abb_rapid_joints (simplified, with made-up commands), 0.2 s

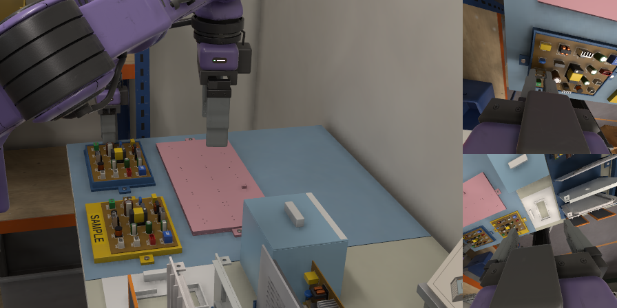R joints 154 55 49 114 90 112 -153, 413 -240 1115, 0 0 -100, -28 -96 0, 94. L joints 152 24 -9 129 -38 -28 24, 372 333 850, 0 0 -100, -10 -100 0, 19. Torso joints 723. Base. Camera 106 -1045 1484, 35 83 -44, 93 -36 4
T_ROB_R: MoveAbsJ [154.2,54.5,48.8,114.5,89.5,111.5,-152.8], v10, fine, tool0;
T_ROB_R: g_MoveTo 94.0;
T_ROB_L: MoveAbsJ [151.8,24.4,-9.0,129.2,-37.9,-28.0,23.6], v10, fine, tool0;
T_ROB_L: g_MoveTo 19.2;
Set_torso [723.4];
Set_base [0.0,0.0,0.0];

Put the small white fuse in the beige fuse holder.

T_ROB_L: MoveAbsJ [151.2,24.2,-9.0,129.1,-38.2,-27.4,23.7], v20, fine, tool0;
T_ROB_L: g_MoveTo 14.4;
Set_base [0.1,-0.1,0.0];
